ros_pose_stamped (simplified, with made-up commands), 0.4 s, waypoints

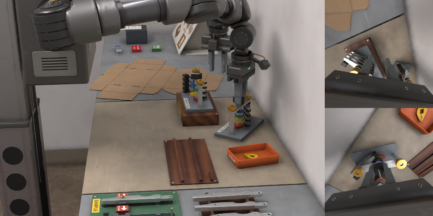R 594 8 112, -1 0 -100, -57 -82 0, 26. L 554 235 145, 0 0 -100, 83 -56 0, 35. Base. Camera 269 -1597 730, 4 93 -37, 100 -5 -2
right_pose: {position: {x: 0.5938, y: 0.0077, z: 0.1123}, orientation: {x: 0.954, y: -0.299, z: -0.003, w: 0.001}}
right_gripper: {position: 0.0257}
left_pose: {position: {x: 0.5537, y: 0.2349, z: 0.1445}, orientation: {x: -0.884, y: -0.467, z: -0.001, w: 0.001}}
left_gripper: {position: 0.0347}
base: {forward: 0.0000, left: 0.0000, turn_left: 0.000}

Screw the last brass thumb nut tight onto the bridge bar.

right_pose: {position: {x: 0.5931, y: 0.0075, z: 0.1003}, orientation: {x: 0.954, y: -0.299, z: -0.003, w: 0.000}}
right_gripper: {position: 0.0000}
left_pose: {position: {x: 0.5536, y: 0.2350, z: 0.1446}, orientation: {x: -0.884, y: -0.467, z: -0.001, w: 0.001}}
base: {forward: -0.0001, left: 0.0000, turn_left: 0.000}
